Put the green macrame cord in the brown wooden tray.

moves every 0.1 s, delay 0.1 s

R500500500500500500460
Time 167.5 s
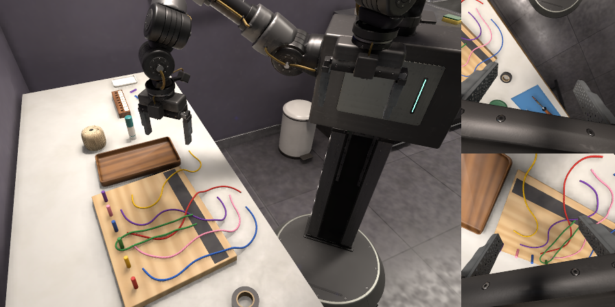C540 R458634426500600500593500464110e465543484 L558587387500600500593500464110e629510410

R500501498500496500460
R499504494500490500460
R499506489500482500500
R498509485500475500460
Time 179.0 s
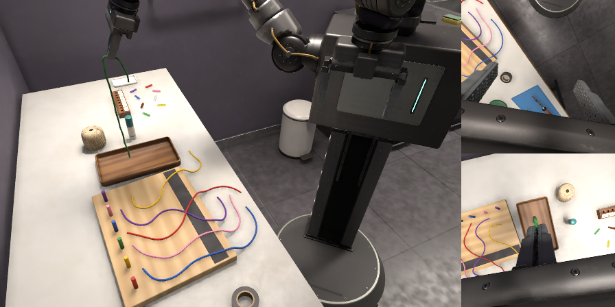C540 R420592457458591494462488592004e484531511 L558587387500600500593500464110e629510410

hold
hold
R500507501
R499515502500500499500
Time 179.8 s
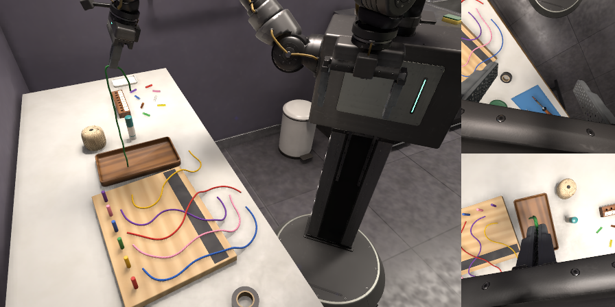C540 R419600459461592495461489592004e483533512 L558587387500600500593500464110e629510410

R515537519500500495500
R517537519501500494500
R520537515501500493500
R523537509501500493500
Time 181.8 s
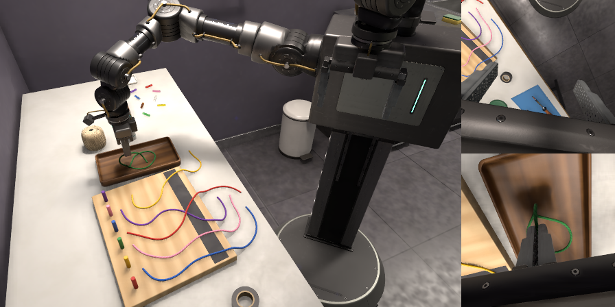C540 R415673453499600500459500591004e452580497 L558587386500600500593500464110e629510410

R485521496500500500500
R488517496
R492510497
hold
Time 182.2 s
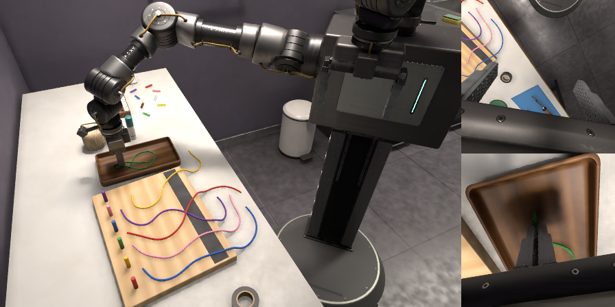C540 R409682452500600501459500591004e450582487 L558587386500600500593500464110e629510410

hold
hold
hold
hold
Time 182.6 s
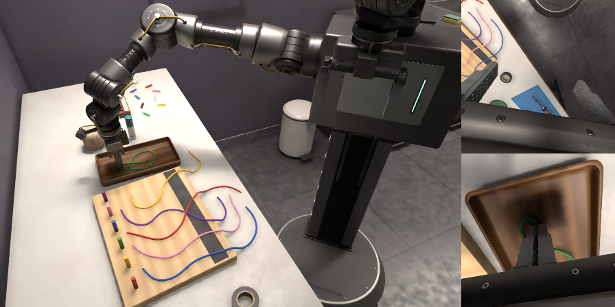C540 R408683452500600500459500591004e450582486 L558587387500600500593500464110e629510410

R500500500500500500525
hold
hold
hold
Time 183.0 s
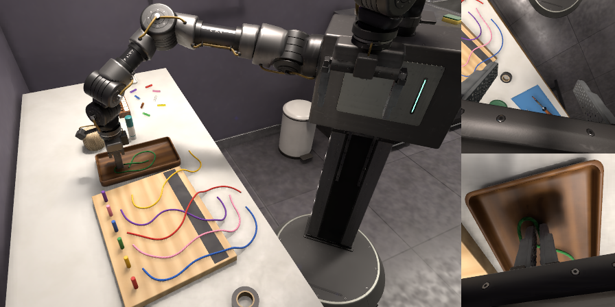C540 R408684452500600500459500591014e450582486 L558587386500600500593500464110e629510410

hold
hold
R500498500
R500491500
R501482500500500500540
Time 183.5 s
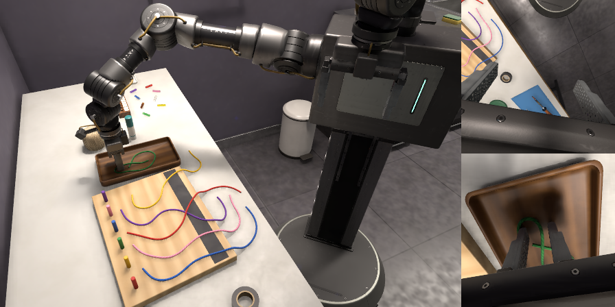C540 R408683452500600500459500591029e450582486 L558587387500600500593500464110e629510410

R501470500500500500540
R501459500500500500540
R501452500500500500540
R501451500500500500540
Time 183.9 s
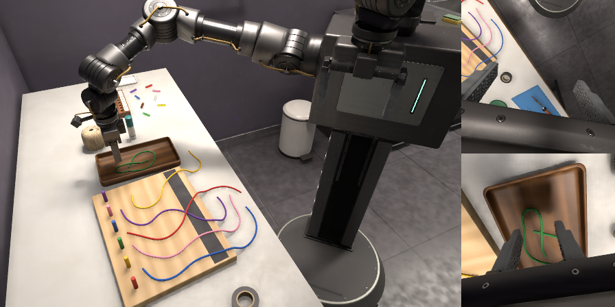C540 R408670452500600500459500591054e451577489 L558587387500600500593500464110e629510410

R500459501501500500540
R500470500501500500534e506476496
R500484500
hold
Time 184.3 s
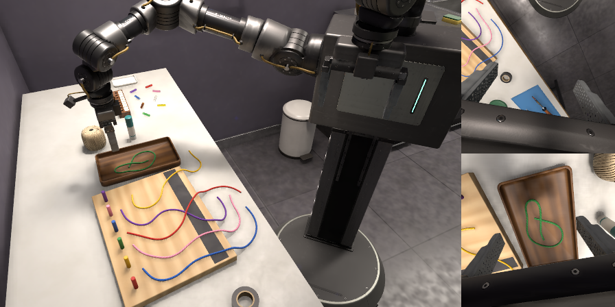C540 R408656452499600500459500591105e454568490 L558587387500600500593500464110e629510410

hold
hold
hold
hold
R501499500
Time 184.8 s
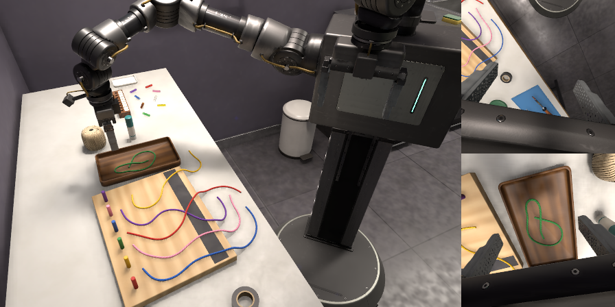C540 R408655452500600500459500591110e454566490 L558587387500600500593500464110e629510410

hold
hold
hold
hold
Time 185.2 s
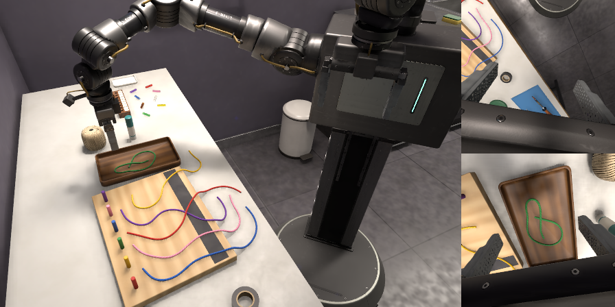C540 R408654452500600500459500591110e454566490 L558587387500600500593500464110e629510410

hold
hold
hold
hold
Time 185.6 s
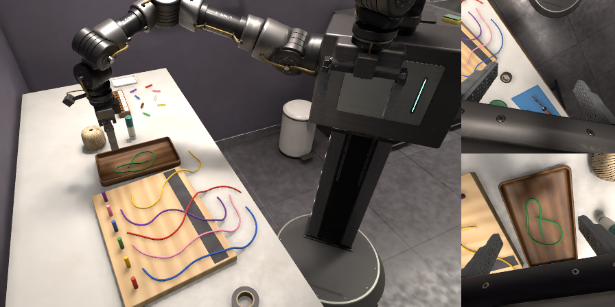C540 R408654452500600500459500591110e454566490 L558587387500600500593500464110e629510410

done
